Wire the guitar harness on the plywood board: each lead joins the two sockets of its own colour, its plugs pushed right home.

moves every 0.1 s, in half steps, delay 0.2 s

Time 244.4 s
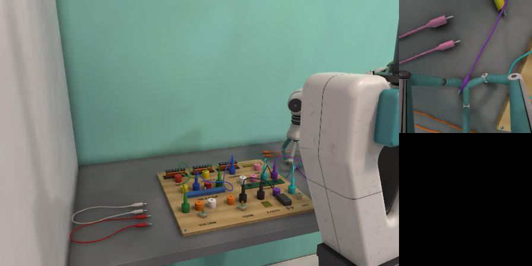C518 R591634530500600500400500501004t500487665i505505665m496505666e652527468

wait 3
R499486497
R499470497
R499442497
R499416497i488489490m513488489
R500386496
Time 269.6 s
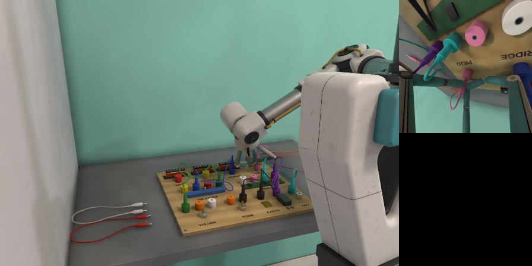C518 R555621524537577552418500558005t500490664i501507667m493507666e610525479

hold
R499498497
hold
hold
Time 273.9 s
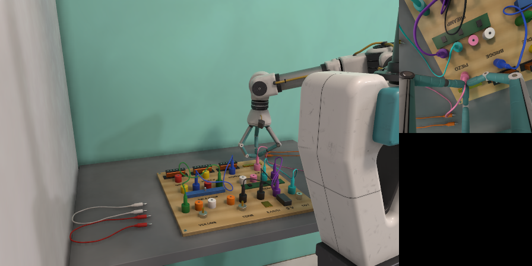C518 R552618520500600500418500557004t500492664i509505667m495504666e631523476

R512510498
R512516496
R510520496
R510524496
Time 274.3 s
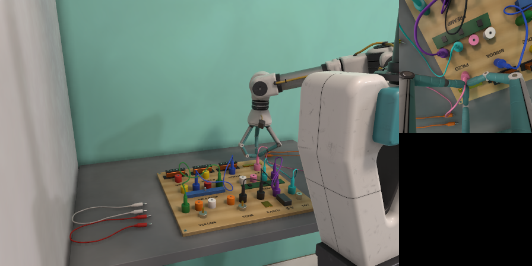C518 R553618520500600500418500557004t500492664i509505667m495504666e631523476

R510526497
R510526497
R509522495
hold
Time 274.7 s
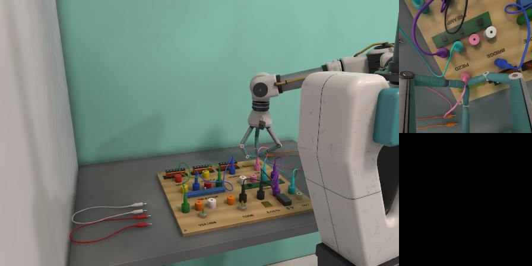C518 R553619521500600500418499557004t500493663i509506667m495504666e631524476

hold
hold
R509516493
hold
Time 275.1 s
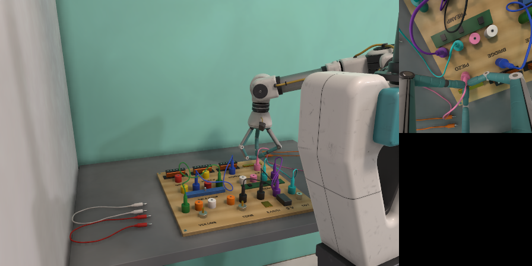C518 R553620521499600500418499557004t500493662i510506667m494504666e631525476

hold
hold
hold
hold
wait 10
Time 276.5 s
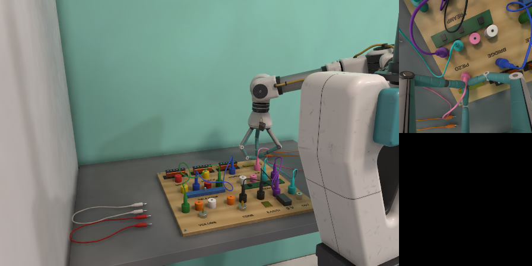C518 R553620521499600500418499557004t500494662i510506667m494504666e631525476

hold
hold
hold
hold
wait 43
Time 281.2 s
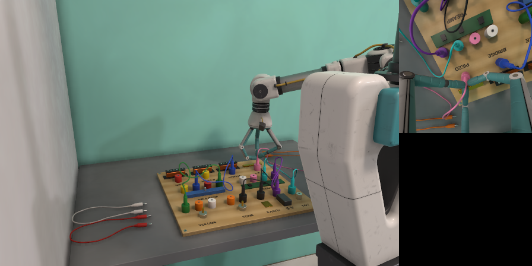C518 R553620521499600500418499557004t500494662i510506667m494503666e631525476

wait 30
R509510493t500518488m528484478
R509506493t500512493i476486483m520489485
R509504493t500499501i492495494m504498496
R507498492t500489505i505503499m491505501
R507484494t500487506i507504500m489507502
R506460496t500488505i508503501m488507503
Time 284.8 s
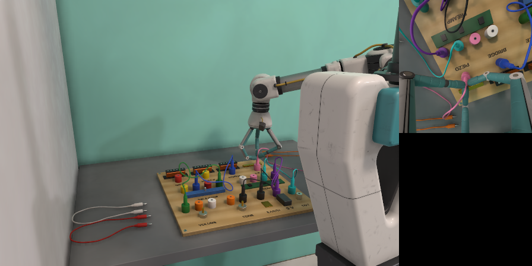C518 R553620521500600500418500557004t500494662i510506668m494503666e631525476

R505422498502506501500t500497501m495503501e515468495
R515396495500514500500i501500500m499500500e523452490
R536404495500532500500m501499500
R557432493500550500500i499499500
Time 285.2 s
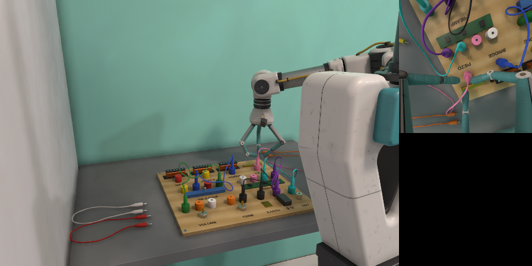C518 R555615520500600500418501558028t500480668i517510667m482510668e633522475

R575466491500562500500
R581484492500568500500m501500500
R583490492500570500500
R583494492498572499500e565500472
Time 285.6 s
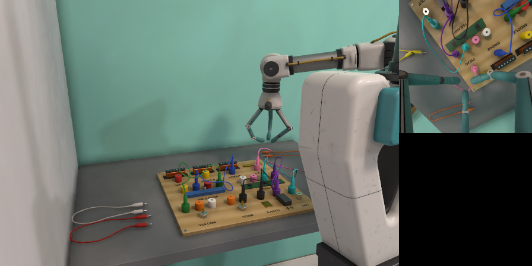C518 R563602520500600500435500576025t500481668i516509667m483510667e641517472

R583498492499570497500
R581502492499570497500
R581502492501570498500
R581504492500570500500
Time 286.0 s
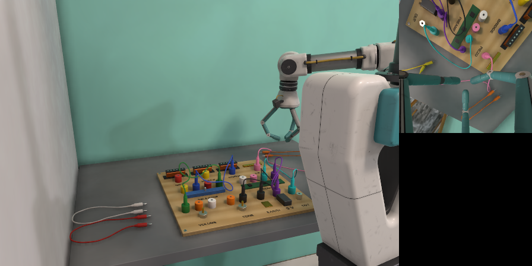C518 R577601519500600500471500596025t500481668i516509667m484510667e653517467

R583508492500570500500
R583514492500570500500
R581526492501570498500e554512463
R575540491501566498500
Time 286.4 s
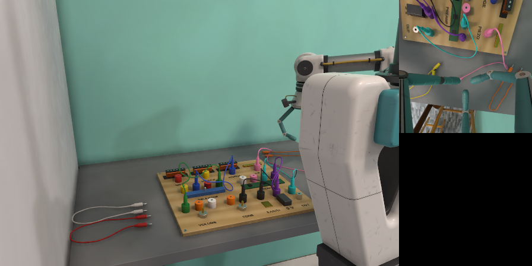C518 R591602518500600499512501599025t500481668i516509667m484510667e663519461

R557562493501550498500
R536580495500532500500
R519576497500516500500
R507556499
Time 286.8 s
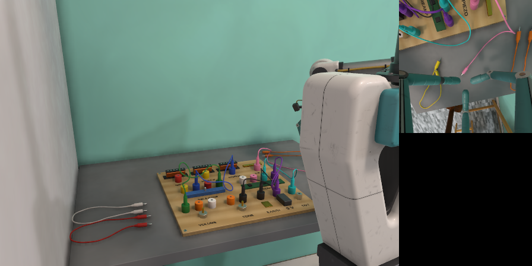C518 R604609517500600500548500588025t500481668i516509667m484510667e671521456

R501530496
hold
hold
hold
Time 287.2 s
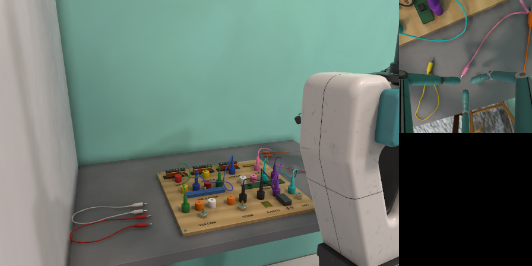C518 R607620517500600499554501584025t500481668i516509667m484510667e671525455

hold
R494510500
R489522500
R484542502
R482552501
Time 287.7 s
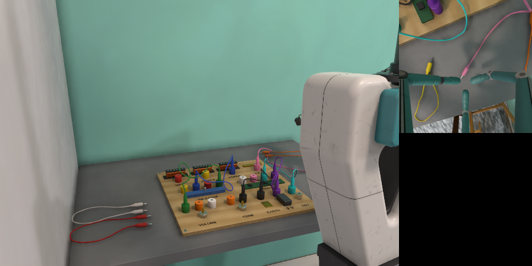C518 R606620517500600499554500584025t500481668i516509667m484510667e671525456

R487554499
R492546499e485508511
R497534497
R499520497
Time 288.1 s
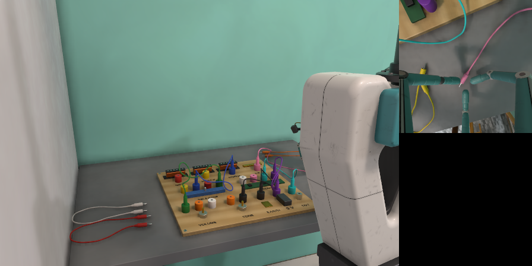C518 R604629517500600499554501584025t500481668i516509667m484510667e668527458

R499510497
R499502497
hold
hold
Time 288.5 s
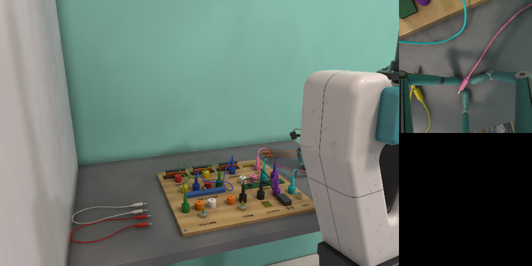C518 R604634517500600499554501584025t500481667i516509667m484510667e667528459

Rt500504501i496498500m504497500
R500500500
Rt500504501i496498500m504497500
Rt500500501i496498500m504498500
Rt500499501i496498500m500501500
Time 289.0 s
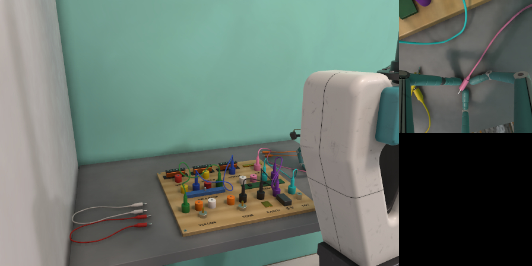C518 R603634517500600499554501584020t500484667i514508667m486508667e667528459

Rt500502499i498499499m503498498
Rt500509495i493495494m509494494
Rt500514492i487491490m516490490
Rt500515491i485490489m516490489
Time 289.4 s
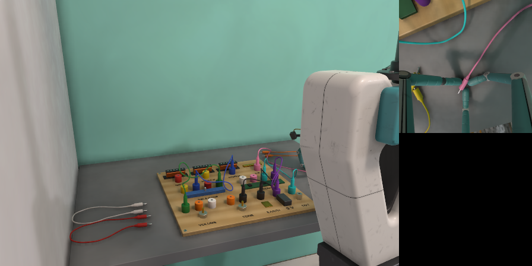C518 R603634517500600499554501584014t500485667i510506667m489507667e667528459

Rt500515492i487490491m513490491
hold
Ri486490491m512489491
hold
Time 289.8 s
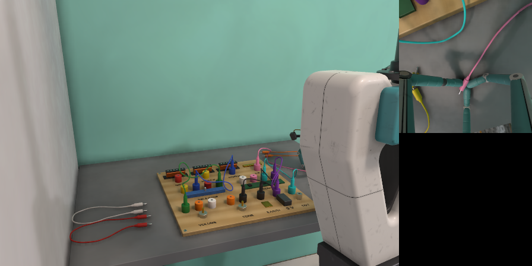C518 R604634517500600499554500584006t500488664i506506664m495506664e667528459

hold
hold
hold
R499484497
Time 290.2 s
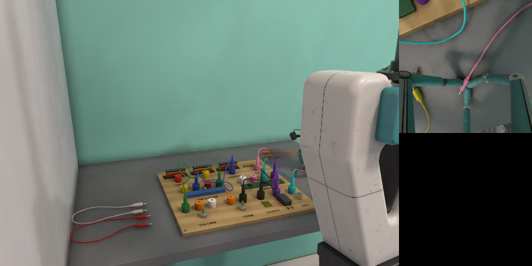C518 R604634517500600499554500584006t500489664i506506665m495507665e667528459

R499468497
R499438497
R499410497
R495380496500498500500t500513494i486490490
R486360492503494503500
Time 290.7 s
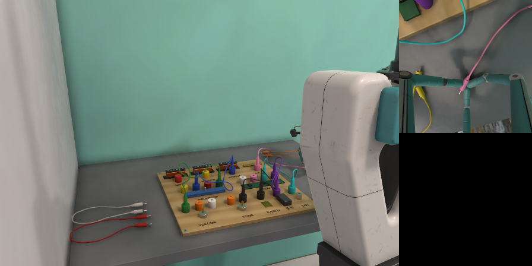C518 R604630518500600500554500584006t500489664i506506665m495507665e668527458

R459370484506484511500e520468482
R433394473511474522500
R408426465513464531500
R396450463514460536500
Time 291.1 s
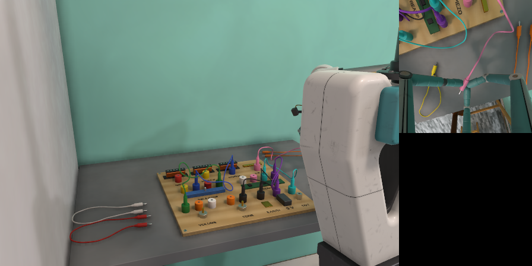C518 R601609517498600502551500586006t500489665i506506665m495507665e671522455

R391468460512456539500
R389478460511456541500
R388486457509456542500
R387490459506456543500e499508504
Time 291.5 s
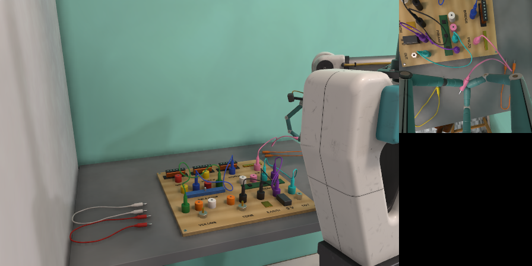C518 R584599512478597507531500595006t500489665i506506665m495507665e674521453

R387494459504456545500e489506511
R387498459501456546500
R389504460497456544500t500512494i485490489m512488490
R391512460495458543500
